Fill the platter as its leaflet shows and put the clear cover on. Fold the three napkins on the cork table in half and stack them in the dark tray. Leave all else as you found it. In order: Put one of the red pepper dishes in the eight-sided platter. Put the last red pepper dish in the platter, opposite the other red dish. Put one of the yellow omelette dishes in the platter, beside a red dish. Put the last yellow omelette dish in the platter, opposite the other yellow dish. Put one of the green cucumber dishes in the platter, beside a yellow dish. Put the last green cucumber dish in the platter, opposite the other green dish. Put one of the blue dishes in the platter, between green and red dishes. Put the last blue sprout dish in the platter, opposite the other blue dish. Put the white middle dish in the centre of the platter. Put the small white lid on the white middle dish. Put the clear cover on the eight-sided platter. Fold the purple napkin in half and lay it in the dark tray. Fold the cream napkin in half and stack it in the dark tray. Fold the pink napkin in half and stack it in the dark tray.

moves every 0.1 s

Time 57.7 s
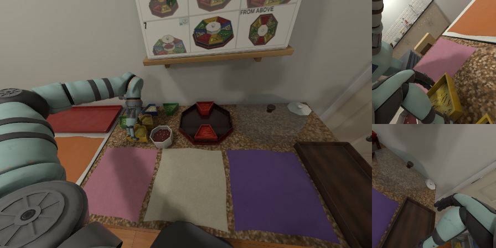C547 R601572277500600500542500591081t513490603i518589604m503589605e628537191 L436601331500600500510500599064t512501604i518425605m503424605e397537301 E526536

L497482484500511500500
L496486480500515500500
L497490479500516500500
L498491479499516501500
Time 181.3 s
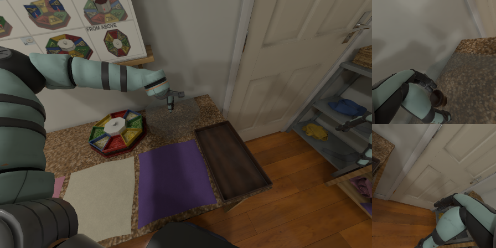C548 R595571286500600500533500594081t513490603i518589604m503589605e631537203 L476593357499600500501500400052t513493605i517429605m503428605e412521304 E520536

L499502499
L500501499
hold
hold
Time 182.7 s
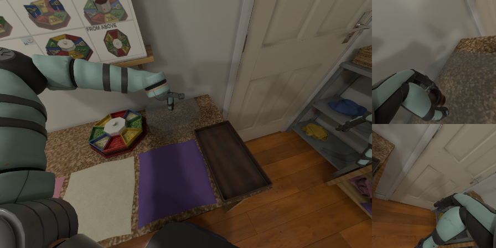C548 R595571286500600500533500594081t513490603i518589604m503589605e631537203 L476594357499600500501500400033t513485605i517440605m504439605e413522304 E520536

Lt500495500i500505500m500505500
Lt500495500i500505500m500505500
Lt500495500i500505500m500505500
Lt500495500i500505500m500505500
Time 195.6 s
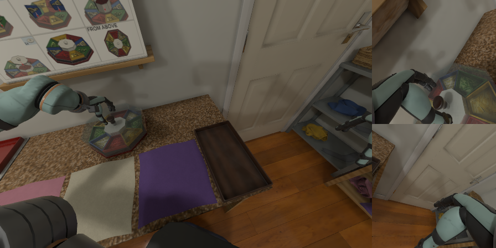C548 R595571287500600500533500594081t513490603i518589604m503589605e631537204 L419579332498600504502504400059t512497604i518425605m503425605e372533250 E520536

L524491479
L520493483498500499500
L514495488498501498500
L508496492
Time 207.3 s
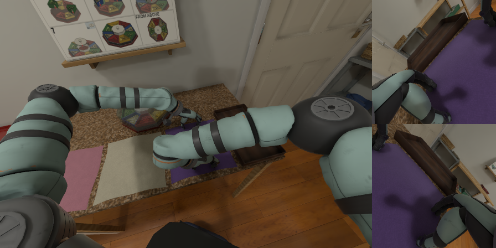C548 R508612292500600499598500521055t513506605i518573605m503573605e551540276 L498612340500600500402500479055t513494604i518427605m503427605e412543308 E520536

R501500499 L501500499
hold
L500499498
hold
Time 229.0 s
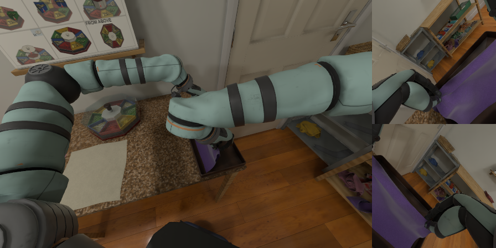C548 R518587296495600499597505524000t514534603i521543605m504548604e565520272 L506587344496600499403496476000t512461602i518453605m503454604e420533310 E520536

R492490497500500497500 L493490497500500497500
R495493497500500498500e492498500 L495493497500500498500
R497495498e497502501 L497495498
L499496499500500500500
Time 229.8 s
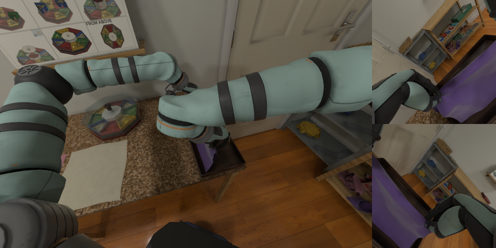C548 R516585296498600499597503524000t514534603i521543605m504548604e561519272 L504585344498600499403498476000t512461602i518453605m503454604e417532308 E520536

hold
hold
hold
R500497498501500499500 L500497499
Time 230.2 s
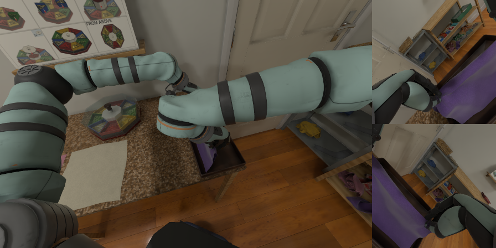C548 R516585296498600499597502524000t514534603i521543605m504548604e561519272 L504585344498600499403498476000t512461602i518453605m503454604e417532308 E520536

R498495498 L499496498
R497493498 L497493497501500499500
R495491497 L495491497
R493491496500500499500 L493490497500500499500
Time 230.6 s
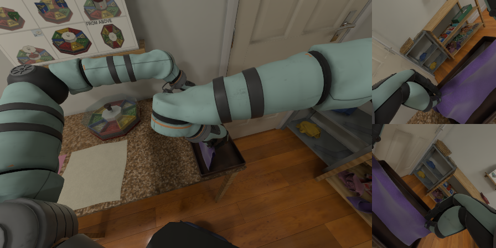C548 R514582295499600500597501524000t514534603i521543605m504548604e560517271 L502582343499600500403499476000t512461602i518453605m503454604e415531307 E520536

R492491496 L492491497
R491493497 L490493496
R490495497 L490495496
R490497496 L491497496
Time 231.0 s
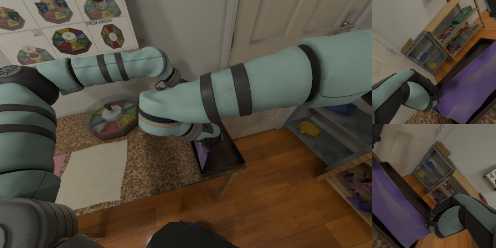C548 R510580295500600500597500524000t514534603i521543605m504548604e555515271 L499580342500600500403500476000t512461602i518453605m503454604e411530305 E520536

R491499496 L491498497
R494501497 L493500497
R496503497 L495502497
R499504498 L499504498
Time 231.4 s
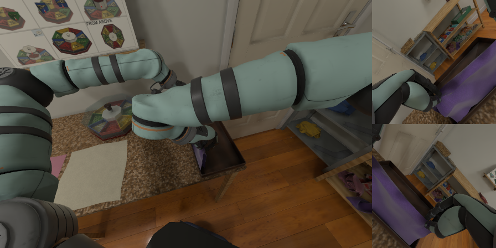C548 R507581294500600500597500524000t514534603i521543605m504548604e552516271 L495581341500600500403500476000t512461602i518453605m503454604e408530303 E520536

R501505499 L502505499
R503506499 L503506499e503501502
R504506499 L503506499
R504506500 L504506499
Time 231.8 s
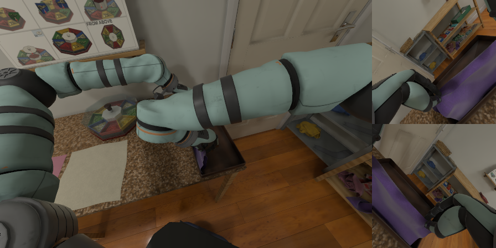C548 R508584294499600500597501524000t514534603i521543605m504548604e553518272 L496584342500600500403500476000t512461602i518453605m503454604e409531304 E520536

R504506500500500501500 L505506500500500501500
R505506500 L505506500
R507506500500500501500 L506506500500500501500
R508506500500500502500 L508506500500500502500
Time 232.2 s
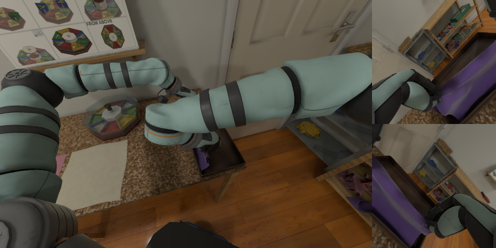C548 R510588294498600500597502524000t514534603i521543605m504548604e555520273 L499588342498600499403498476000t512461602i518453605m503454604e412533306 E520536

R509507500500500502500 L509506500500500502500
R510506501499500502500 L510506501500500502500
R511506501499500502500 L511506501500500502500
R512506501500500503500 L512505501500500502500
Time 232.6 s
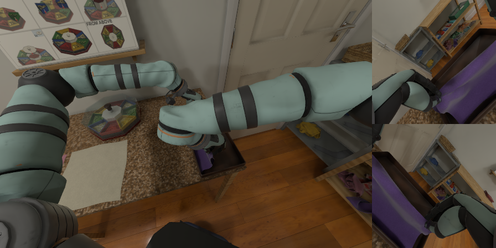C548 R514591295494600499597506524000t514534603i521543605m504548604e560523273 L503592343495600499403495477000t512461602i518453605m503454604e416534308 E520536

R512506502500500503500e517513502 L512505501500500503500
R512506502499500503500e516511501 L513505502500500503500
R513506502499501503500e515509500 L513506502500500503500
R513505502500500503500 L513505502500500503500
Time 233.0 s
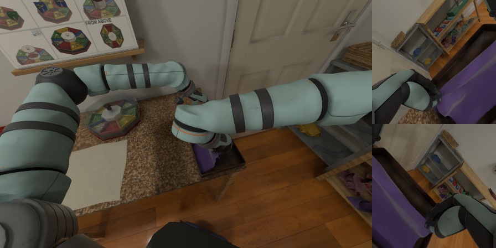C548 R519594297490599498597511523000t514534603i521543605m504548604e568527273 L508594344490599498403490477000t512461602i518453605m503454604e423535311 E520536

R513506501500500503500 L513505501499500503500
R514505502499500503500 L513505501499500503500
R514506502499500503500 L513505501500499503500
R513506502499500503500 L513506502500499503500
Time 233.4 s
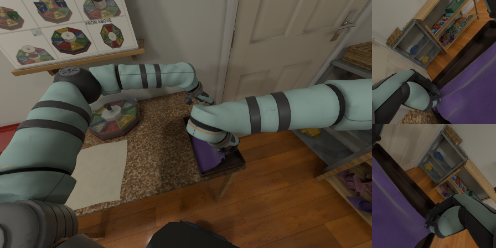C548 R525597298485599496596515523000t514534603i521543605m504548604e575530272 L513597346485599496404485476000t512461602i518453605m503454604e431536313 E520536

R513506501 L513506502500500503500
R513505501500500502500 L513505501500500502500
R512505502500500503500 L512504501500500502500
R510504501500500503500 L510504501500500502500
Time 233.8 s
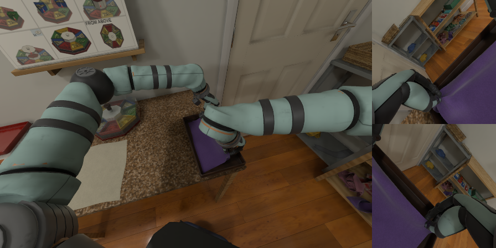C548 R530600299481598496595519523000t514534603i521543605m504548604e581532271 L518600347482598495405481477000t512461602i518453605m503454604e438538314 E520536

R508503501 L508503500500500502500
R505502500500500501500 L505502500
R503500500 L503500500
L501499499
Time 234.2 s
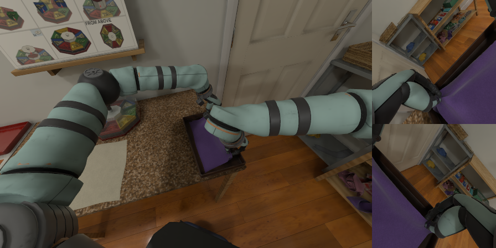C548 R532601300480598496595521523000t514534603i521543605m504548604e584534270 L520602347480598495405480477000t512461602i518453605m503454604e442539315 E520536

hold
R500499499
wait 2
R501499499499500501500 L501498499500500501500
R501499499499500502500 L501499499499500502500
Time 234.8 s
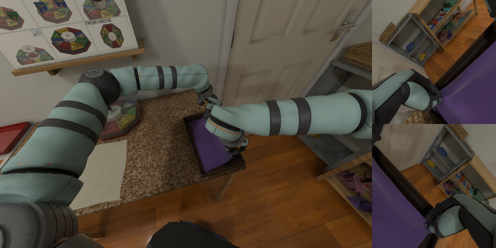C548 R532602300479598495595522523000t514534603i521543605m504548604e585534270 L521602347479598495405479477000t512461602i518453605m503454604e442539315 E520536

R502499499499500504500 L502499499499500504500
R503500499499500505500 L503500499499500505500e516497500
R505501499499500506500 L504500499499500507500
R505501499499500508500 L504501500499500508500
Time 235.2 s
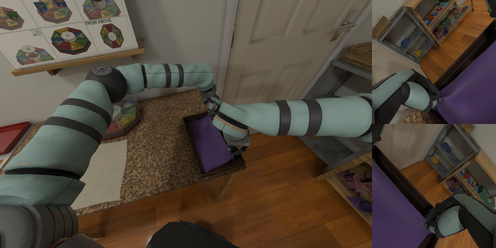C548 R533602300472596493593528523000t514534603i521543605m504548604e589536268 L521602347472596493407471477000t512461602i518453605m503454604e448537315 E520536

R504501500498500508500 L504501500499500508500
R503501500498500507500 L504501499498500507500
R503501500499500506500 L503500499499500506500
R502500499499500505500 L502499499500500505500
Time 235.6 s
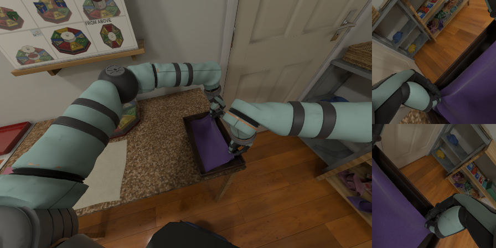C548 R534603300462592491589539522000t514534603i521543605m504548604e594540265 L523603348462592490411461478000t512461602i518453605m503453604e455538314 E520536

R502499499499500503500 L501498499500500503500
R501499499499500502500 L500499499500500502500
hold
hold
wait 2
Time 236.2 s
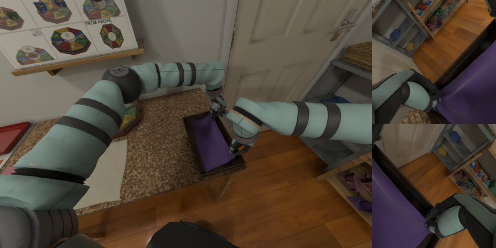C548 R535603300459591490588543521000t514534603i522543605m504548604e596541265 L523604348459591490412458478000t512461602i518453605m503453604e458538314 E520536

Rt501515494i495488495
Rt500505498i496496498m500502500 Lt501498499i499505498m500497500
Rt499486502i498512501m499515502 Lt500517503i500488501m500484502
Rt500473502i499525501m499522502 Lt500531502i500476500m500479501
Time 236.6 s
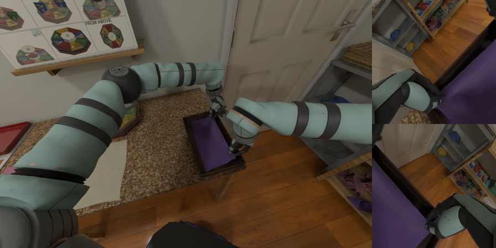C548 R535603300459591490588542521011t513529604i519548606m504556605e596541265 L523604348459591490412458478009t512468604i518448606m503445605e458538314 E520536

Rt500472502i500528500m500518501 Lt501531502i500475500m500482501
Rt500482500i499520499m500516500 Li500484499m500483500
Rm500513499 L500500499499500500500t500509500m500484500
Rm500513499 Li500494500m501485500
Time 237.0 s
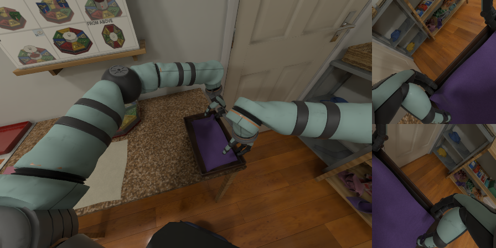C548 R535603301459591490588542522050t513507605i518571606m503567604e596541265 L523603349459591490412458478050t513494605i518430605m503433604e458538315 E520536

Rm500513500 Li500495500m501485500
Rm500513501 Lm501485500
Ri499503500m500513501 L503502499i500496499m500485500
Ri500501500
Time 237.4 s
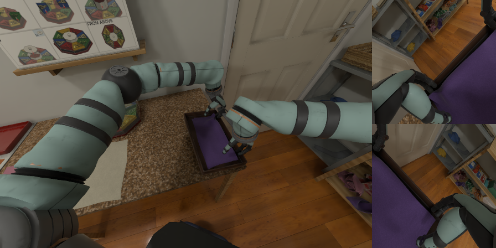C548 R535603301459591490588542521054t513506605i517574605m503571604e596541266 L523603349460591490412459478054t512495605i518426605m504429604e458538315 E520536

Rm500512501 Lm500486500
Ri500499500 Li500499500
L501502499i500502501m500487501
R500502499500500501500 L500501499
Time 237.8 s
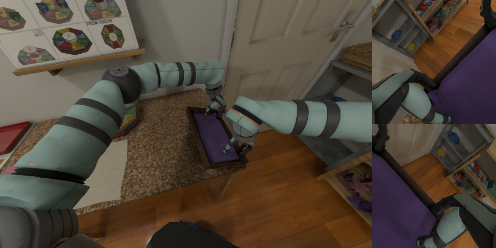C548 R535603301460591490588541522057t513506605i518573605m503578605e596541266 L523603349460591490412459478058t512495605i518426605m503423605e458538315 E520536

R499500499m500505501 L500500499m501491501
R499497499500500500500m500502501 L499497498500501500500m501495501
R498494498501500499500m500500501 L498494498500500499500m500497501
R498490498501500498500m500499500 L497491497500500498500m500499500
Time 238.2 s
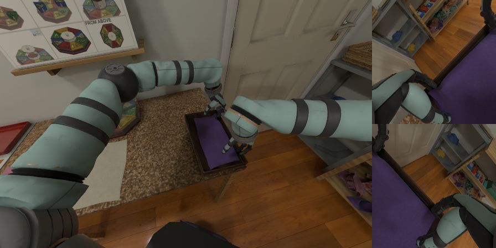C548 R534601300461592491589540522058t513506605i517573605m503579606e595539265 L522601348461592490411460478058t512495605i518427606m504421606e456537314 E520536

R497489498501500498500m500498500 L497489497501500497500m500500499
R496489497501500497500m500495499 L496488497501500497500m500504500
R494488497501500496500m500495499e491493504 L494487496501500497500m500506500
R492487496501500495500e488492505 L491486496501500495500m500506500
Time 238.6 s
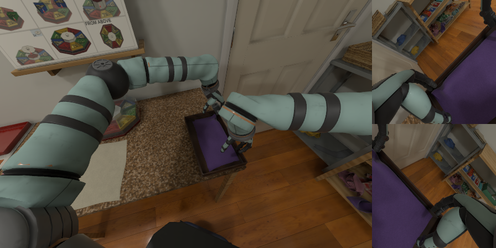C548 R532597299466594492591535522056t513506605i517573605m503574605e592536266 L521597347466594492409465477056t512495605i518427606m504424606e450534314 E520536

R489486495501500494500m500498500 L489486495501500494500
R486485493502500492500 L485486493501500492500
R483485492502500491500 L482485492502500491500
R479485492502500490500 L479485492502500490500
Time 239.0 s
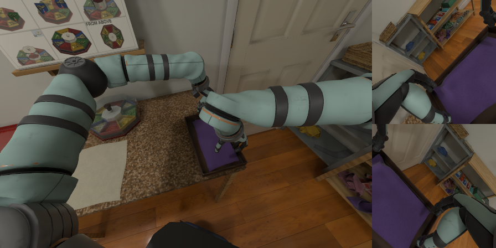C548 R527592297476597494594525523055t513506605i517573605m503573605e583529269 L515592345476597495406476477055t512495605i518427606m504427606e437532313 E520536

R476486491502500490500 L476486492502500490500
R473489491503500490500 L473489491502500490500
R472491491503500490500 L472491491502500490500
R475493492502500491500 L475493492501500492500
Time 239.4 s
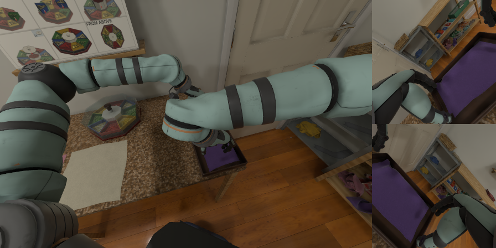C548 R515587294494600499597507523055t513506605i517573605m503573605e565521272 L503587342494600499403494476055t512495605i518427606m504427606e419531309 E520536

R480495494502500493500 L480495494501500493500
R488497496501500496500 L487497495501500495500
R493498497500500498500 L493498497
L498498498
